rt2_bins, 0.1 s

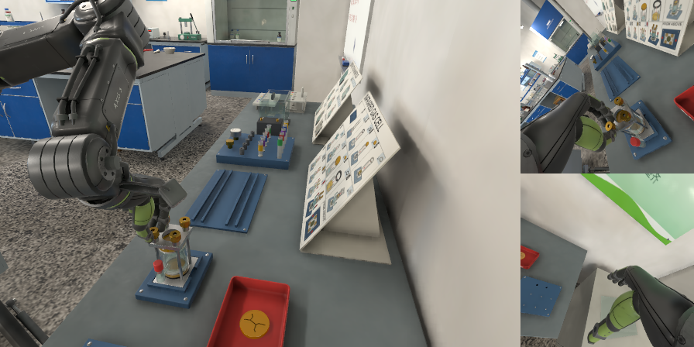R 502 -149 423, 0 0 -100, 100 0 0, 96, tips 15 -12 123, 21 106 124, 4 106 125, -13 107 122, -28 104 102. L 446 231 133, -13 6 -99, 27 -96 -9, 11, tips 15 -33 124, 24 -59 125, 6 -59 124, -10 -40 63, -21 -39 57. Base. Camera 787 -55 467, -38 79 -48, 90 44 1

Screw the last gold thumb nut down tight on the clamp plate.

0 128 128 128 128 128 128 0 128 128 128 128 128 128 128 128 128 128 128 128 128 128 128 127 128 128 128 128 87 255 128 127 128 127 129 127 128 128 128 128 128 127 128 128 127 128 128 128
